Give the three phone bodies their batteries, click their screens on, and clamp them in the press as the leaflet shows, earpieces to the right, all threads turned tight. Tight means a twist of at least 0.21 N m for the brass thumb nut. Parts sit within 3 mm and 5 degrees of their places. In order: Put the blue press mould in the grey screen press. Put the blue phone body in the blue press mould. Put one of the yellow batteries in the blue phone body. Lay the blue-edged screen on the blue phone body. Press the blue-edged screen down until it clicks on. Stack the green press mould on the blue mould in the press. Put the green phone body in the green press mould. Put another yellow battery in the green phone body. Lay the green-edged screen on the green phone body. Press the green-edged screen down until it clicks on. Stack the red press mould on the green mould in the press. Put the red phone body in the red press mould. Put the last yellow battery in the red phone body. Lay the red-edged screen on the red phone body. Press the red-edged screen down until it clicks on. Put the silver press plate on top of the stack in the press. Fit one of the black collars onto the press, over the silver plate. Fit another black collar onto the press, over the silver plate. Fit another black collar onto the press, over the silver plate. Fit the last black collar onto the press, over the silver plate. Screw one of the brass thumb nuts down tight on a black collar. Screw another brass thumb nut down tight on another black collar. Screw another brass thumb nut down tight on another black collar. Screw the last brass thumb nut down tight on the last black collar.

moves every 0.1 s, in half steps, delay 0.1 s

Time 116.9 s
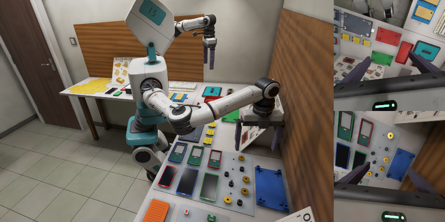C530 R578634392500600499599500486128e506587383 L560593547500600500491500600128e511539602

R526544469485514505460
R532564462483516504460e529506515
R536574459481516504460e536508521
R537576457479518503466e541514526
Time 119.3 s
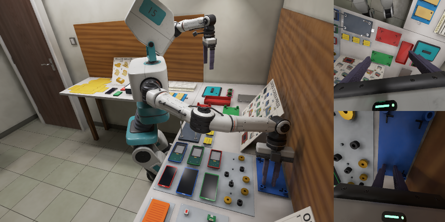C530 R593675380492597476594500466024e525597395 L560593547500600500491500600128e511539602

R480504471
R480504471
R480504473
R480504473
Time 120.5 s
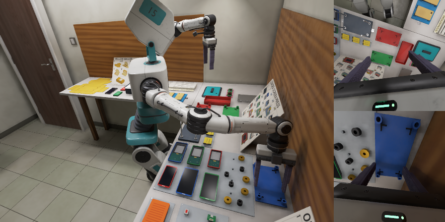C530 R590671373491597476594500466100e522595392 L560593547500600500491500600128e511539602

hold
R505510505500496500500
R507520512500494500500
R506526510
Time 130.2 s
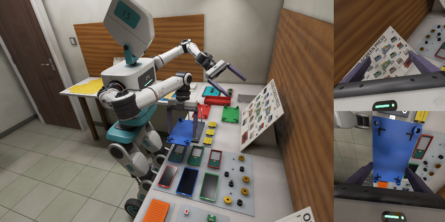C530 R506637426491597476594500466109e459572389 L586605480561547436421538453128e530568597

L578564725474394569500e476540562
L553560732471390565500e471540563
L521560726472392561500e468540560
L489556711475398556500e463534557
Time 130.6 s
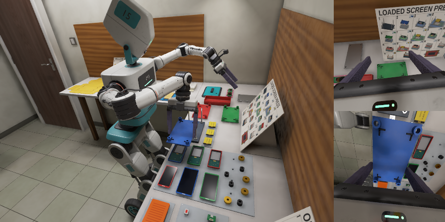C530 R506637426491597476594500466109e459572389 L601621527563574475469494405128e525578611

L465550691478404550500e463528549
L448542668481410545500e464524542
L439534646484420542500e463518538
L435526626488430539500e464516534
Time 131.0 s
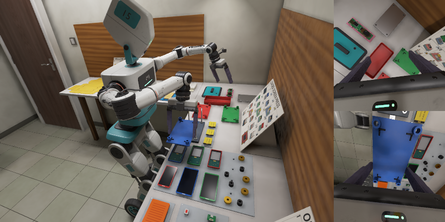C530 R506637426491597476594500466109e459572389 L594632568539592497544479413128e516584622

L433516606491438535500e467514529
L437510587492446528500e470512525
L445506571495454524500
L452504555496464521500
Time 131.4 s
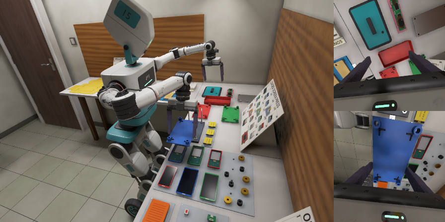C530 R506637426491597476594500466109e459572389 L578637594511599501585491448128e508588629

L464500540497472517500
L475500528498482511500
L484500514499490506500
L493500506
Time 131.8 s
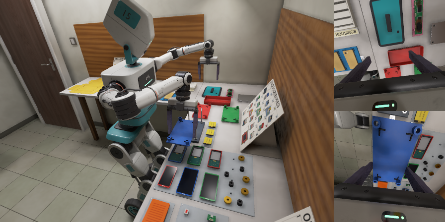C530 R506637426491597476594500466109e459572389 L571637601501600500594499465128e505588632

hold
hold
R507500523e515484513 L490500480
R514500548e533472530 L476500456
R521500571e550474545 L464502438
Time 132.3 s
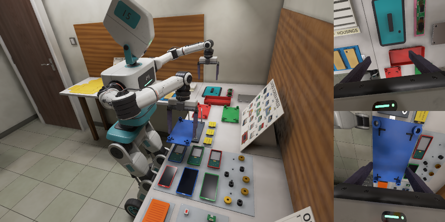C530 R506637428491597476594500466109e460571390 L569637600500600500594500466128e504588632

R525500587e560486553 L457500423
R526500593e564490560 L454500416
R526502595e561492567 L451500414
R527502597 L451500414
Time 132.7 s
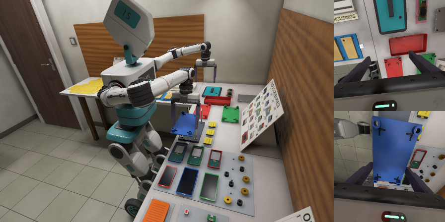C530 R511637445491596475594500465109e473567402 L561637584500600501594500466128e505588632

R529502596 L451500414
R528502594 L454500416
R525502591 L455500422
R520504577 L464500436
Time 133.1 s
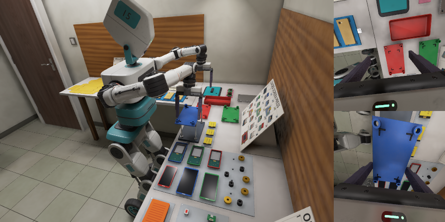C530 R517638464490596475594500465109e485567419 L551637568500600501594500466128e511587627

R517510560 L474500456
R511522534 L487500476
R505530515
R501520504
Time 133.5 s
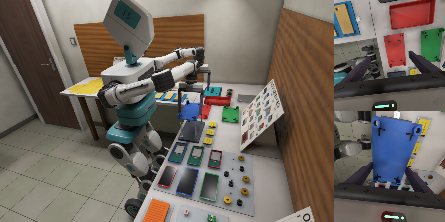C530 R521640480491597476594500466109e491569431 L544637556500600501594500466128e516587623

hold
R500500500
hold
hold
hold
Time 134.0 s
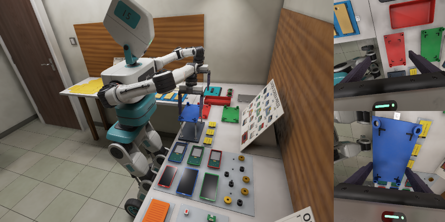C530 R521643480491597476594500466109e491570431 L544637555500600500594500465128e516587623

R502498500
hold
hold
hold
R500508500500498500500
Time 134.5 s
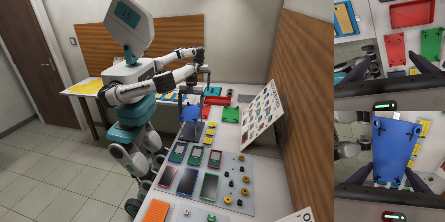C530 R522643480491597476594500466109e491570431 L544637555500600500594500465128e516587623

R498518502
R498522502
R500518500
R500516500
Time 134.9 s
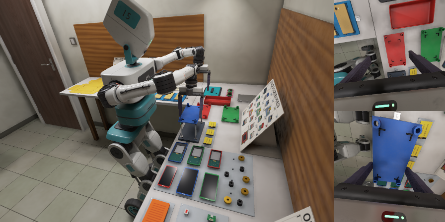C530 R521646480492597476594500466109e492571431 L544637556500600500594500465128e516587623

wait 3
R502512498
R502508500500502500500
R502506500
hold
R502506502
R500506502
hold
R498506500
R496506501
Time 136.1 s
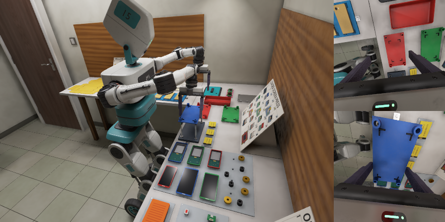C530 R522646480492597476594500466109e492571431 L544637556500600500594500465128e516587623

R496506499
hold
R495506497
hold
R497506497
hold
R499506496
hold
R500504498
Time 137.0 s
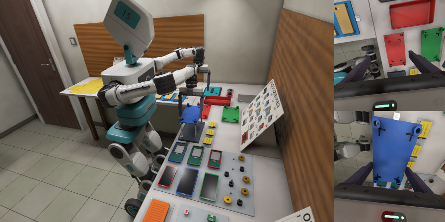C530 R522646480492597477594500466109e492571431 L544637556500600500594500465128e516587623

hold
R498498502
hold
hold
R498504502
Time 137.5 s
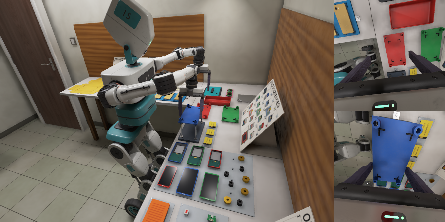C530 R522647480491597475594500466109e492572431 L545637555500600500594500465128e516587623

R498508502
R498506500
R498502500
hold
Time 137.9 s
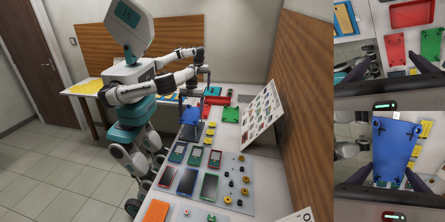C530 R522648480492597475594499466109e492572431 L545637556500600500594500465128e516587623

hold
R498520500
R496542501
R496558501
R496568501
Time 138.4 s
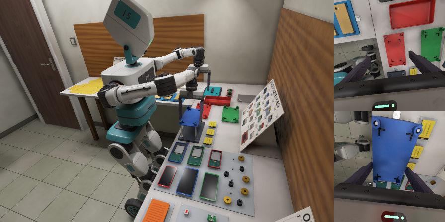C530 R522652480492597475594499466109e493574431 L544637555500600500594500465128e516587623

R496574501
R496572501
R496558501e505526505
R496542501e503516503
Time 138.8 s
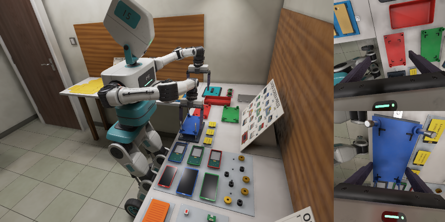C530 R522665480491597475594500466109e494582432 L545637556500600500594500465128e516587623

R496524501
hold
hold
R500498500500500500500
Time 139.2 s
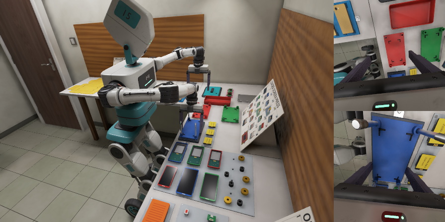C530 R522673480492597475594499466109e495585433 L544637555500600500594500465128e516587623

hold
hold
hold
R500500500500500500513
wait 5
R500498500
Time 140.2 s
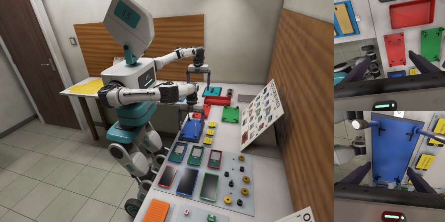C530 R522673480491597475594499466122e495585433 L544637556500600500594500465128e516587623

R498482500
R498460500
R498434500
R498414500502500502500
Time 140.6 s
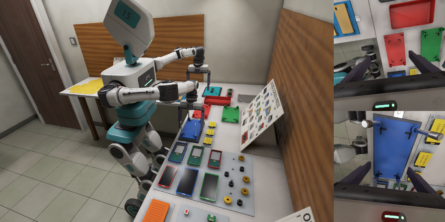C530 R521667480492597475594499466122e494582432 L544637556500600500594500465128e516587623

R497404497
R496406491500500500464
R486424474502500500500
R476446456506500499500
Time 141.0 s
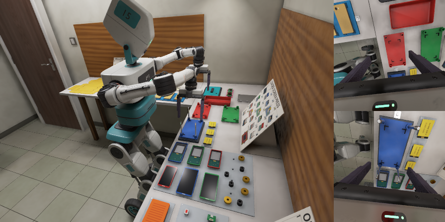C530 R521649479492597476594500466122e492572429 L544637555500600500594500465128e516587623

R466472436510500498500
R461494422512500498500
R458518419512500498500
R459536423512500498500
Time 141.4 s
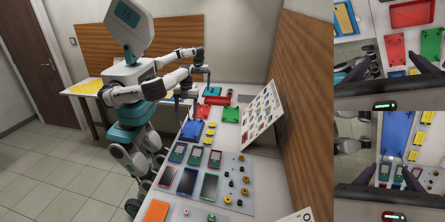C530 R514641466494598483594500466086e482569412 L544637556500600500594500465128e516587623

R462552428512500498500e429530417
R464564436512500498500
R467566442511500496500
R470566445511500496500
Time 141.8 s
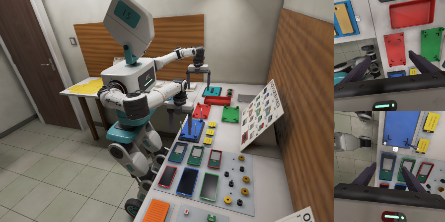C530 R506652451497600493594500466086e466576393 L544637555500600500594500465128e516587623

R476554454508500498500
R483540467506500499500
R490522482
hold
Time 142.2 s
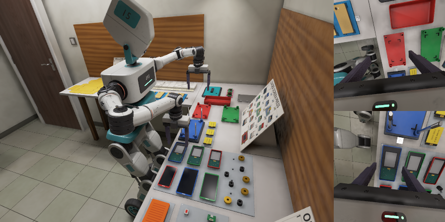C530 R500664440500600500594500466086e453584384 L544637556500600500594500465128e516587623

hold
hold
R502514498500502500500
R503528495
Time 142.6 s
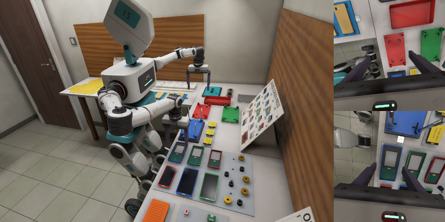C530 R500665440500600500594500466086e452584383 L544637556500600500594500465128e516587623

R503534495
R502534498
R500532500
R498526502
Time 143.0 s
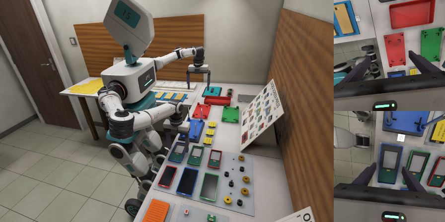C530 R500672439500600500594500466086e453588384 L544637556500600500594500465128e516587623

R500516500
hold
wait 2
R500498500500500500471
hold
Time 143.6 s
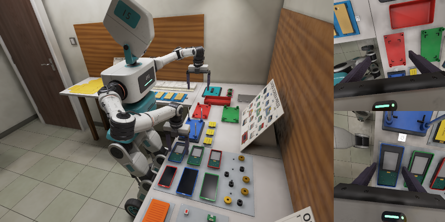C530 R500675439500600500594500466086e453590384 L544637556500600500594500465128e516587623

hold
hold
hold
hold
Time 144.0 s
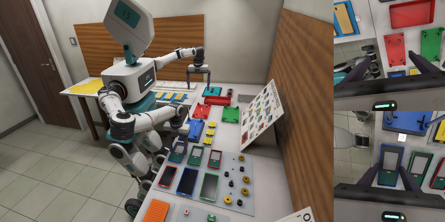C530 R500675439500600500594500466071e453589384 L544637556500600500594500465128e516587623

R500486500
R500460500
R500430500e489464496
R500404500e487452499
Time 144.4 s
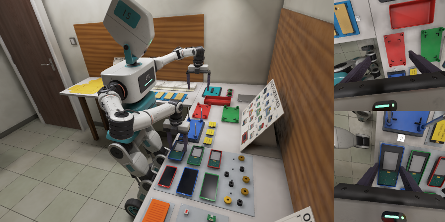C530 R500671439500600500594500465071e452588383 L544637555500600500594500465128e516587623

R504394507e495448503
R510396518
R521412541
R532434565
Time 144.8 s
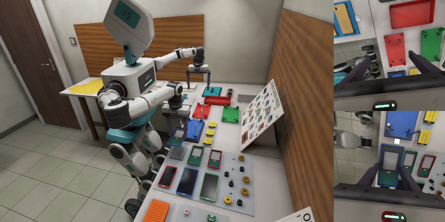C530 R501649441500600500594500465071e452577384 L544637555500600500594500465128e516587623

R542460583
R547482594
R549494598e578480571
R549494598
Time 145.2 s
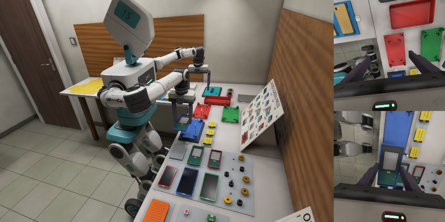C530 R510640458499600499594501465071e468571396 L544637556500600500594500465128e516587623

R549488596
R548482592
R541490579
R529510559
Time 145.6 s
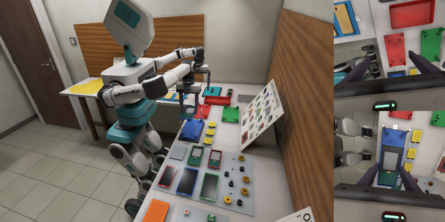C530 R521637481499600499594501466071e483568414 L544637556500600500594500465128e516587623

R518542535
R509576514
R505598505
R502604502
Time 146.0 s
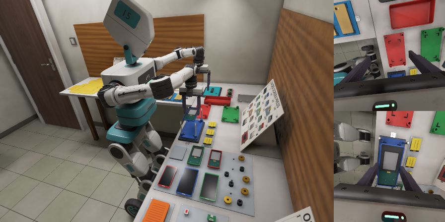C530 R525648488499600500594500465071e489572422 L544637555500600500594500465128e516587623

R500592500
R500572498
R500544498e502516500
R500518500
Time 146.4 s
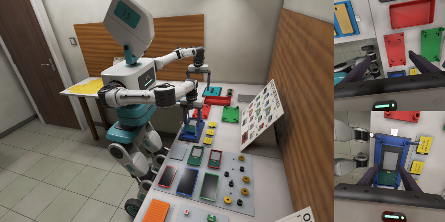C530 R525667487499600500594500465071e491583423 L544637555500600500594500465128e516587623

hold
hold
hold
R498506500
R498514498
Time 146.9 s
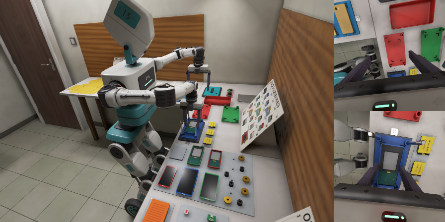C530 R525668488500600500594500465071e491583423 L544637556500600500594500465128e516587623

R498516498
R500514500
R500508500
hold
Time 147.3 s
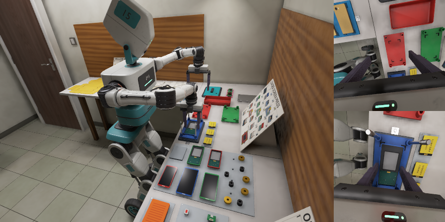C530 R524671487500600500594500465071e491585423 L544637556500600500594500465128e516587623

hold
R500504500500498500513
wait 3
R500500500
hold
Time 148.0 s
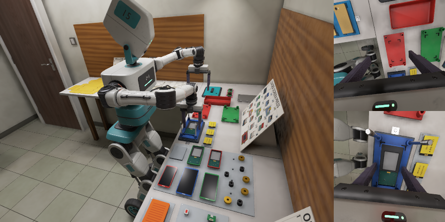C530 R524672487500600500594500466084e491585423 L544637556500600500594500465128e516587623

R500486500 L503500487500498500460
R502462500 L509502465500498500460
R500436498 L516504439500498500460
R499416496 L519506418
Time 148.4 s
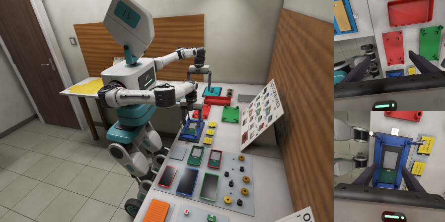C530 R524666487500600500594500466084e491583423 L546637550500600500594500466128e519587620

R492412483 L521506406500498498500
R484418464 L522508401500496498460
R476434444 L524508401500496498468e545494413
R468452425 L524506401e537488413
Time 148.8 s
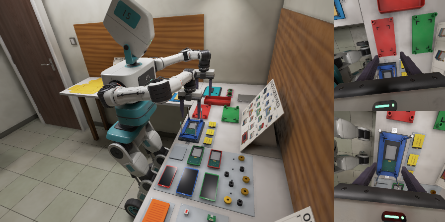C530 R522648482500600500594500466084e487574418 L551639530500600501595500469061e531586603

R461468414 L524506401498498498500
R461478410e433488424 L522514403
R460484408 L522530410498498498500
R460488406 L518552423
